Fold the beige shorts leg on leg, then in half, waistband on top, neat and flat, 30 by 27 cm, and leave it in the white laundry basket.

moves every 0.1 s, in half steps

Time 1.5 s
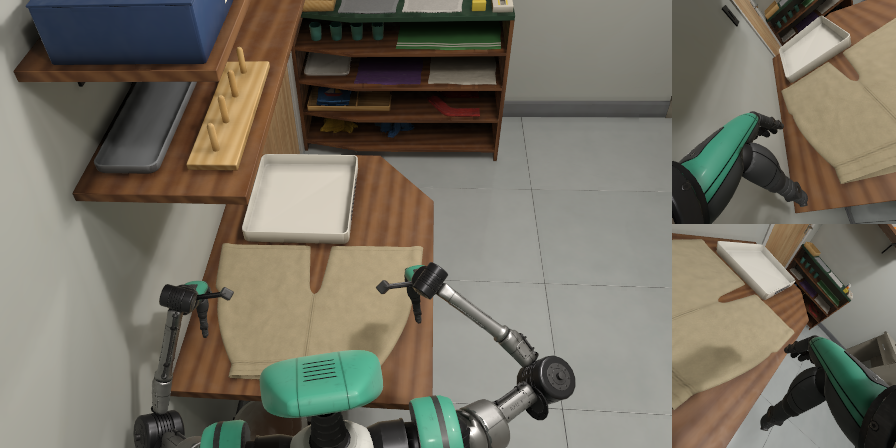C545 R526828511500600500490500600096t515488623i521606624m504606625r487607622l472604602e590822447 L395826507500600501509501400096t515512623i521394624m504394625r487393622l472396602e374845437

hold
E492501
E472502
E441504
E408507
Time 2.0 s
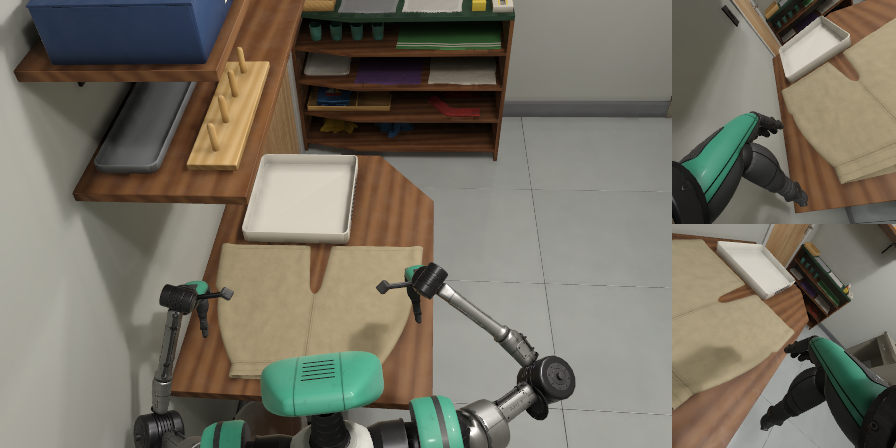C545 R526828511500600500490500600096t515488623i521606624m504606625r487607622l472604602e590822447 L395826507500600501509501400096t515512623i521394624m504394625r487393622l472396602e374845437

E377509
E354511
E339512
E335512
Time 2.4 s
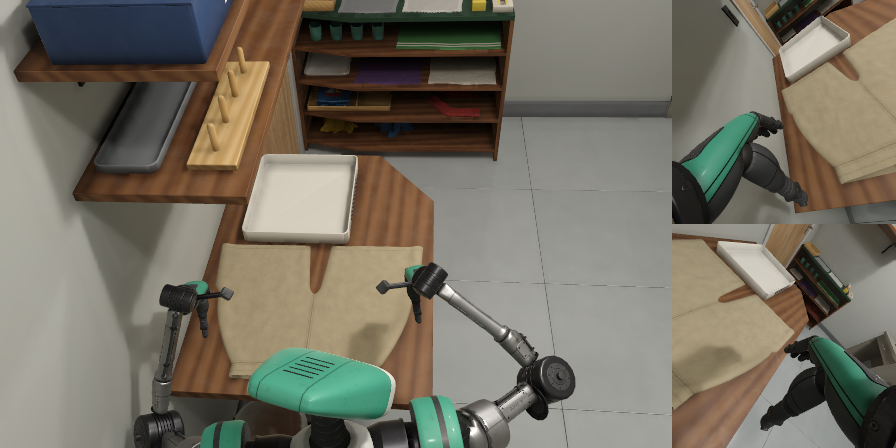C545 R526828511500600500490500600096t515488623i521606624m504606625r487607622l472604602e590822447 L395826507500600501509501400096t515512623i521394624m504394625r487393622l472396602e374845437

E342511
E359510
E386508
E419506
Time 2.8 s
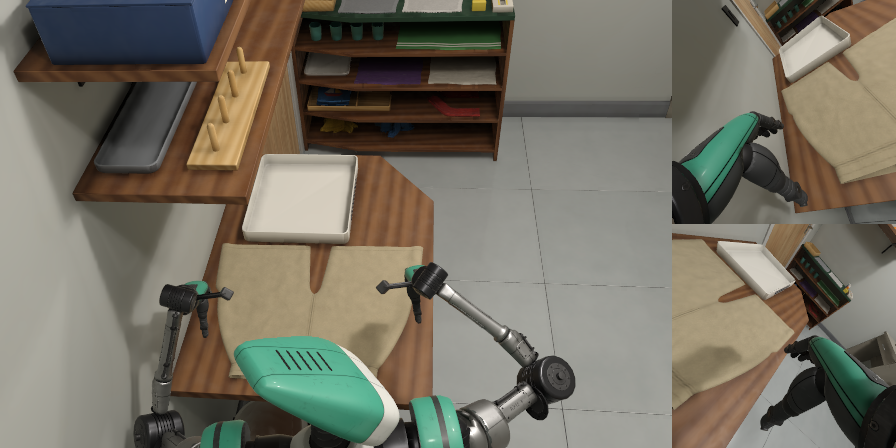C545 R526828511500600500490500600096t515488623i521606624m504606625r487607622l472604602e590822447 L395826507500600501509501400096t515512623i521394624m504394625r487393622l472396602e374845437

hold
hold
hold
hold
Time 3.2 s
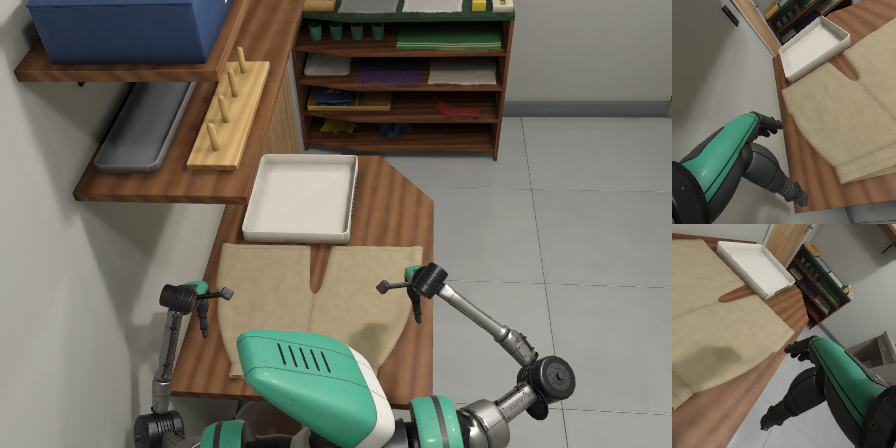C545 R526828511500600500490500600096t515488623i521606624m504606625r487607622l472604602e590822447 L395826507500600501509501400096t515512623i521394624m504394625r487393622l472396602e374845437

hold
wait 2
E504500
E521499
E549496
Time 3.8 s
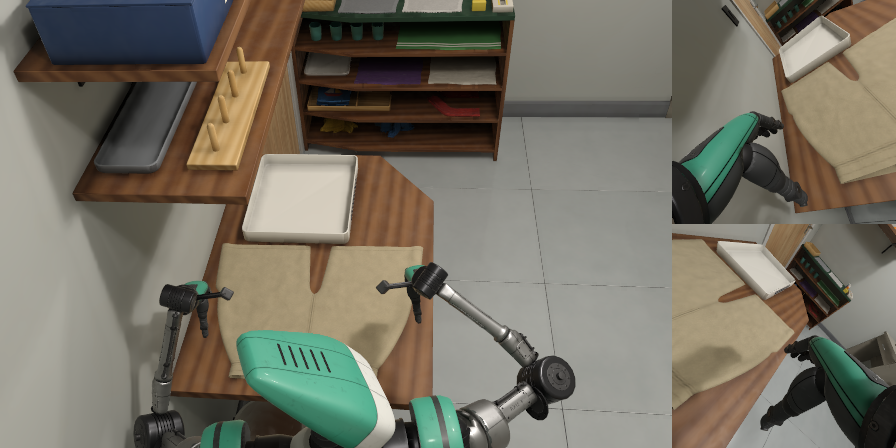C545 R526828511500600500490500600096t515488623i521606624m504606625r487607622l472604602e590822447 L395826507500600501509501400096t515512623i521394624m504394625r487393622l472396602e374845437

E582494
E614491
E640489
E656488
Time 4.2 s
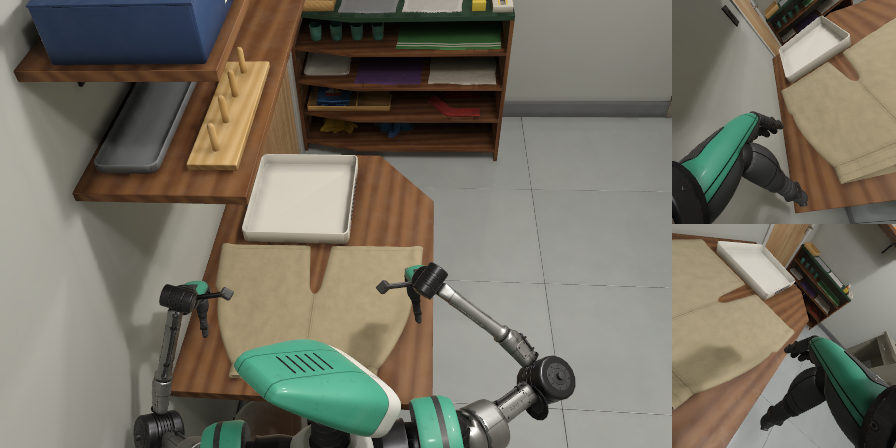C545 R526828511500600500490500600096t515488623i521606624m504606625r487607622l472604602e590822447 L395826507500600501509501400096t515512623i521394624m504394625r487393622l472396602e374845437

E663487
E658488
E642489
E617491
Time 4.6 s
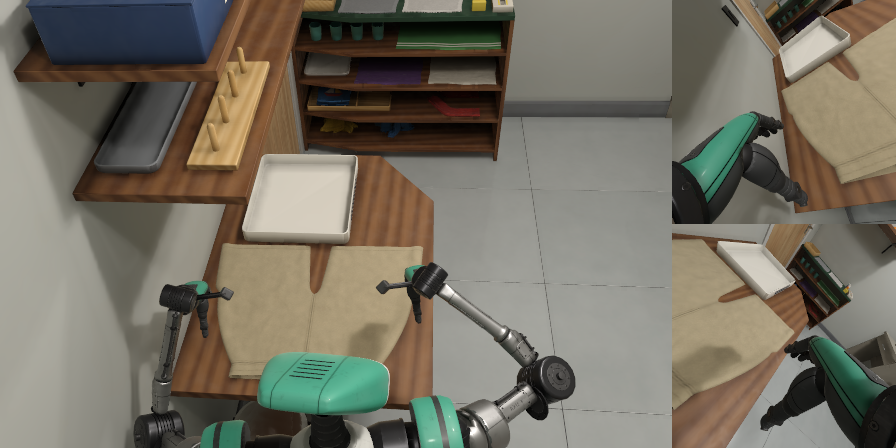C545 R526828511500600500490500600096t515488623i521606624m504606625r487607622l472604602e590822447 L395826507500600501509501400096t515512623i521394624m504394625r487393622l472396602e374845437

E584494
E550496
hold
hold
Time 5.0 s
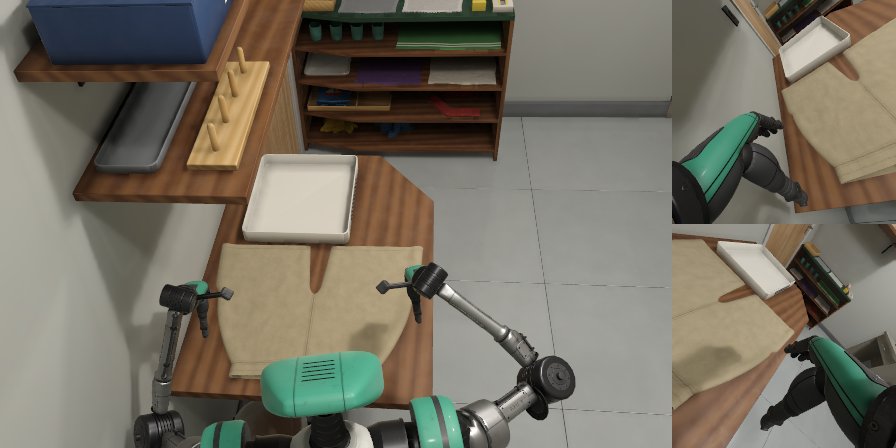C545 R526828511500600500490500600096t515488623i521606624m504606625r487607622l472604602e590822447 L395826507500600501509501400096t515512623i521394624m504394625r487393622l472396602e374845437

hold
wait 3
B500499500
B499494502
B499486506
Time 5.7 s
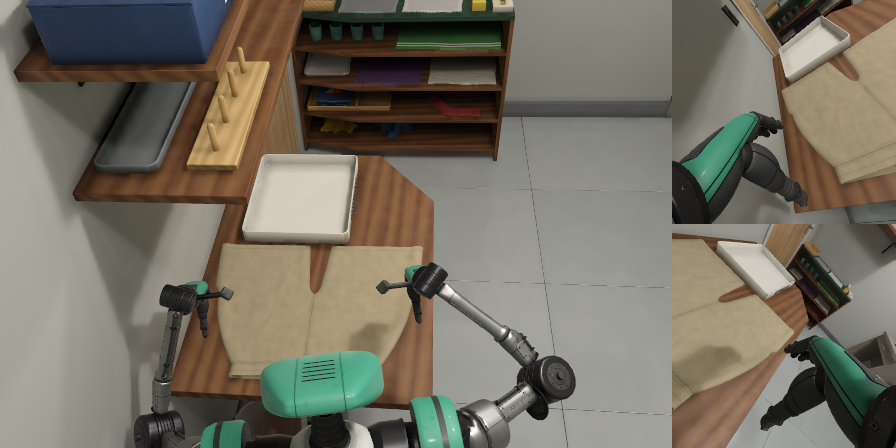C545 R526828511501600500490500600096t515488623i521606624m504606625r487607622l472604602e591822447 L395826507500600501509501400096t515512623i521394624m504394625r487393622l472396602e375845437

B498476510
B497467514
B496459517
R504500498 B496452520
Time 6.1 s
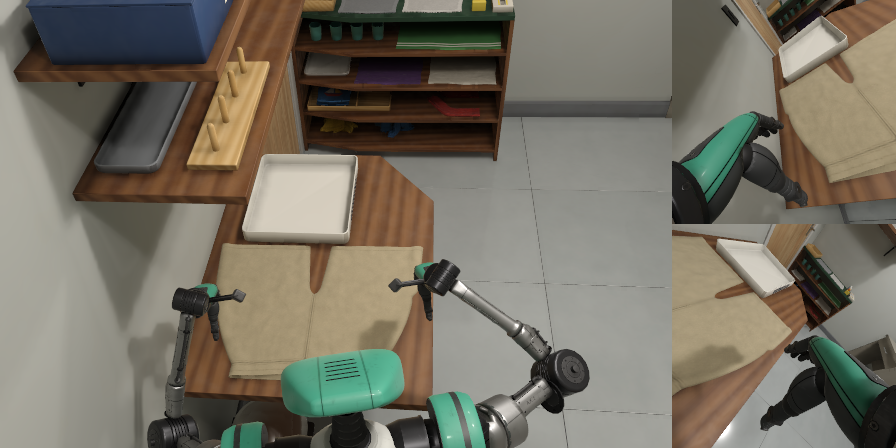C545 R533828513501600500487500599096t515488623i521606624m504606625r487607622l472604602e601822451 L403826504500600501512501401096t515512623i521394624m504394625r487393622l472396602e385845433

B496446522
B496441524
B496438525
B495437525
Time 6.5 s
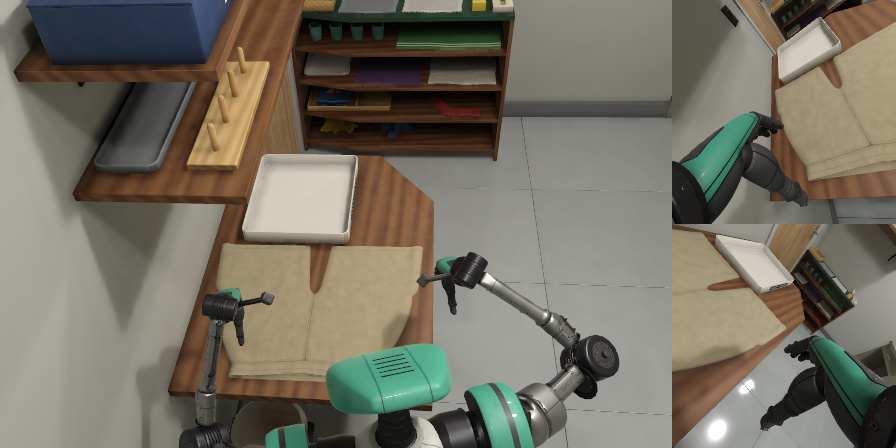C545 R548828517501600500480500598096t515488623i521606624m504606625r487607622l472604602e619822460 L419826499500600501519501402096t515512623i521394624m504394625r487393622l472396602e405845428

B495437526
B495438525
B496440525
B496445522
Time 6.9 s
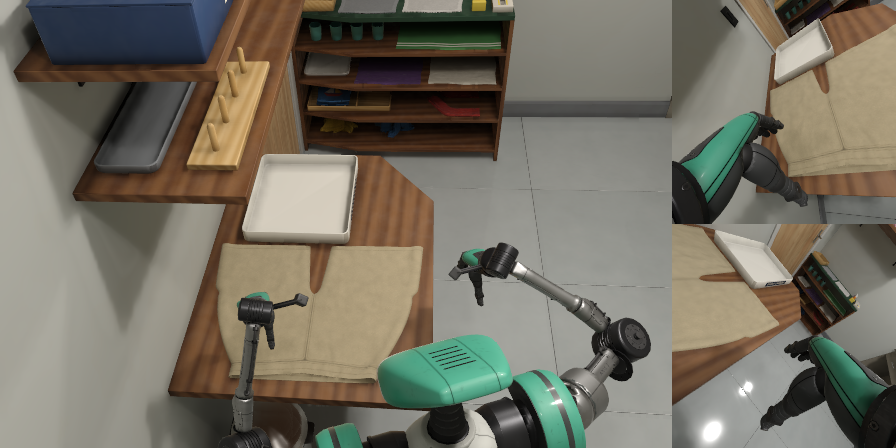C545 R564828523500600500473500596096t515488623i521606624m504606625r487607622l472604602e638822470 L436826495499600501526501403096t515512623i521394624m504394625r487393622l472396602e427845423

B496450520
B496457517
B497465515
B498474511
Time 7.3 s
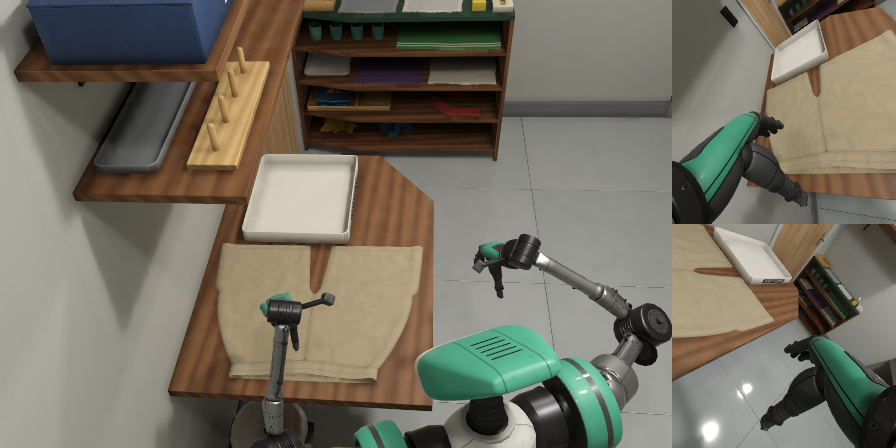C545 R575828527500600500468500595096t515488623i521606624m504606625r487607622l472604602e652822479 L449826494499600500531501405096t515512623i521394624m504394625r487393622l472396602e443845421

B499483507
B499492503
hold
hold
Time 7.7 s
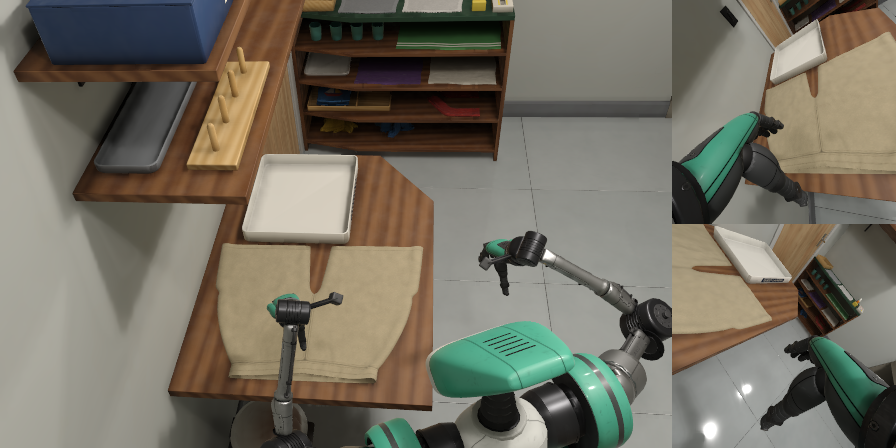C545 R577828529500600500467500594096t515488623i521606624m504606625r487607622l472604602e655822481 L452826493499600500532501405096t515512623i521394624m504394625r487393622l472396602e447845420

hold
hold
hold
B500499501
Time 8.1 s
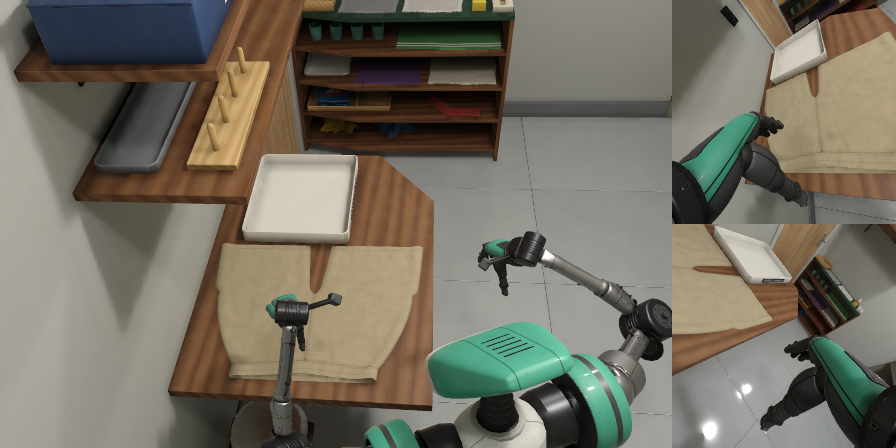C545 R577828529500600500467500594096t515488623i521606624m504606625r487607622l472604602e655822481 L451826493499600500532501405096t515512623i521394624m504394625r487393622l472396602e447845420

B500496505
B500491510
B501484516
B501478522
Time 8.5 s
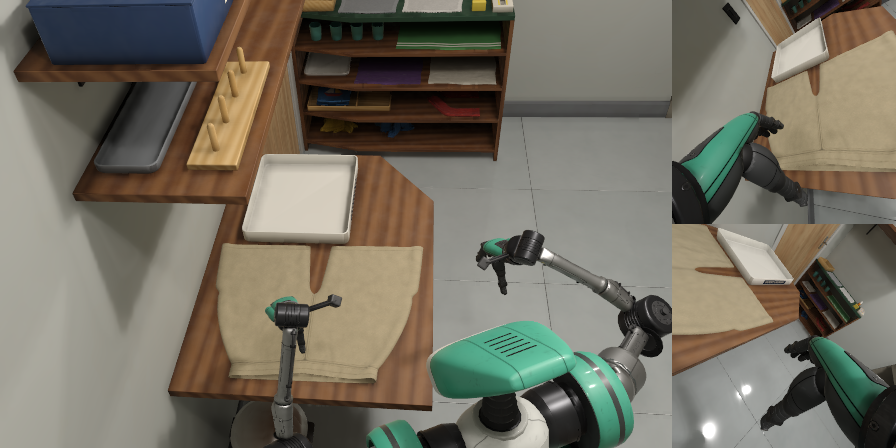C545 R576828530501600501465500594096t515488623i521606624m504606625r487607622l472604602e656822484 L451826491500600501534501406096t515512623i521394624m504394625r487393622l472396602e450845419

B502473528
B502468534
B503462539
B503457545
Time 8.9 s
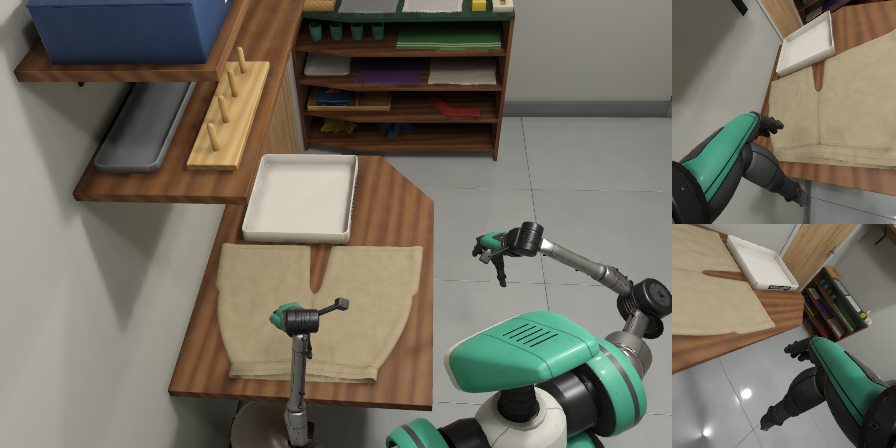C545 R575828536501600501457500590096t515488623i521606624m504606625r487607622l472604602e659822498 L454826486500600501543501410096t515512623i521394624m504394625r487393622l472396602e459845413

B503453549
B504449554
B505445558
B506441562
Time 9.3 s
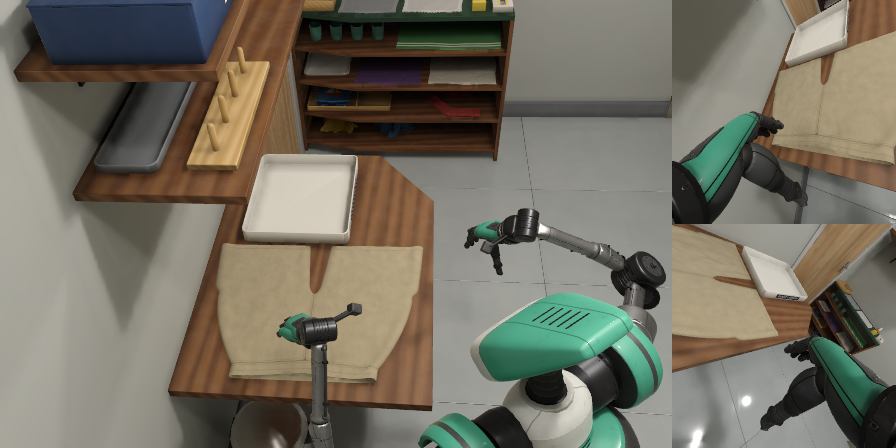C545 R573828545500600501444500583096t515488623i521606624m504606625r487607622l472604602e660822519 L460826478499600501556501417096t515512623i521394624m504394625r487393622l472396602e476845407

B505437565
B506434569
B506432572
B507430574
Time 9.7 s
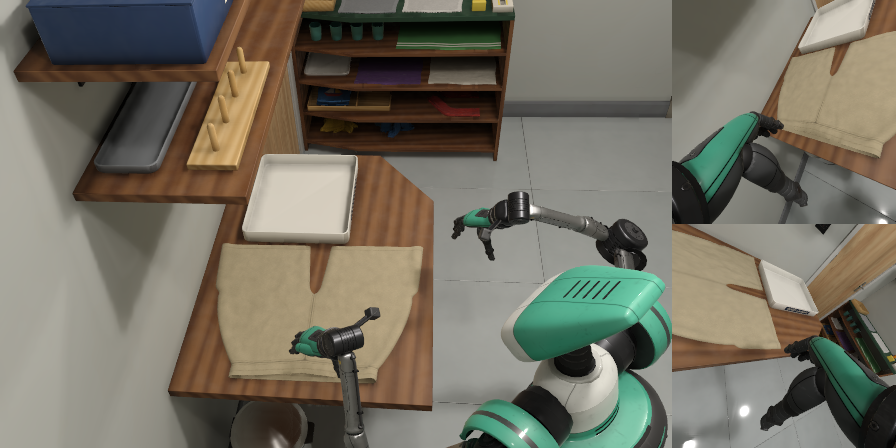C545 R567828556500600501429500570096t515488623i521606624m504606625r487607622l472604602e658822548 L470826469499600500571501429096t515512623i521394624m504394625r487393622l472396602e498845402

B507428575
B508427576
B508426577
B508426578
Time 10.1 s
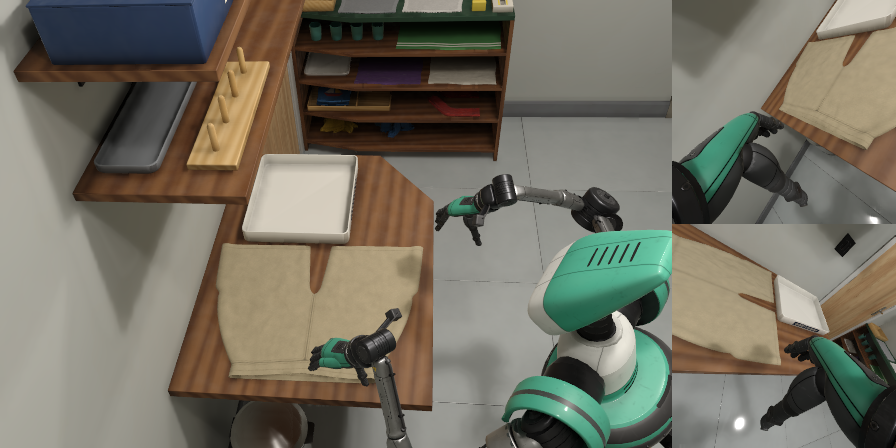C545 R558828567500600501416500554096t515488623i521606624m504606625r487607622l472604602e649822578 L482826461499600500584501446096t515512623i521394624m504394625r487393622l472396602e524845401

B507426578
B507426577
B507427576
B507428575
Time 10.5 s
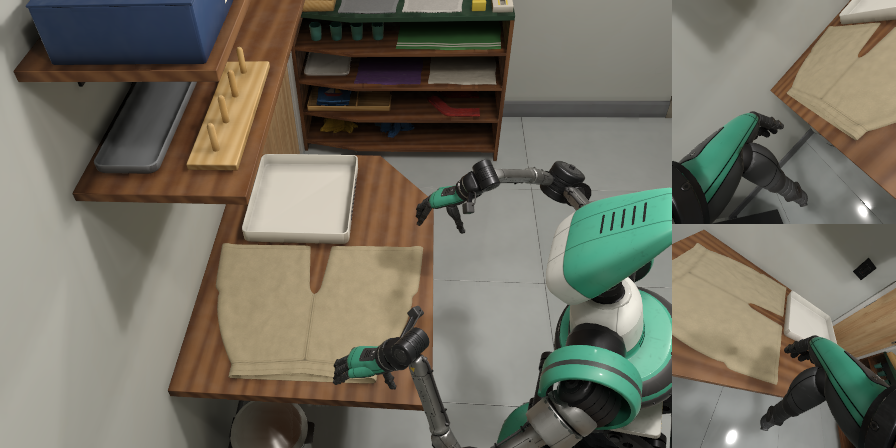C545 R547828576500600501406500534096t515488623i521606624m504606625r487607622l472604602e633822606 L495826456499600500594501465096t515512623i521394624m504394625r487393622l472396602e550845407

B507431573
B507433571
B506436568
B505438565
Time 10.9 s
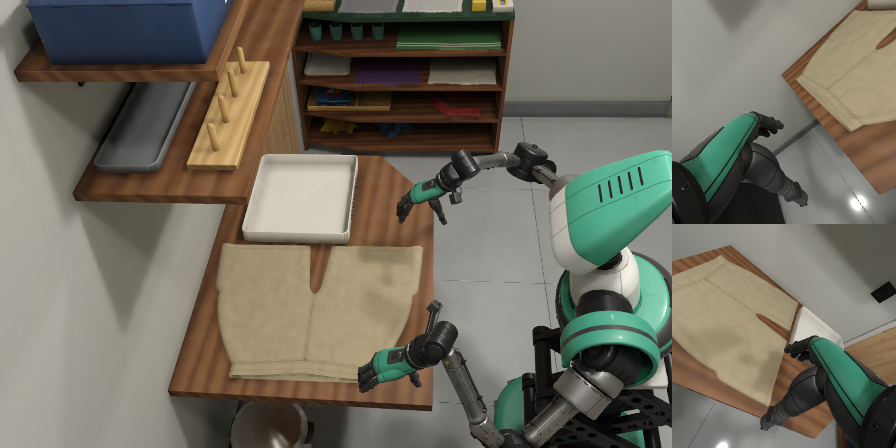C545 R535828581500600501401500514096t515488623i521606624m504606625r487607622l472604602e613822629 L508826453499600500599501485096t515512623i521394624m504394625r487393622l472396602e571845416

B505442561
B505446557
B504450552
B503454547
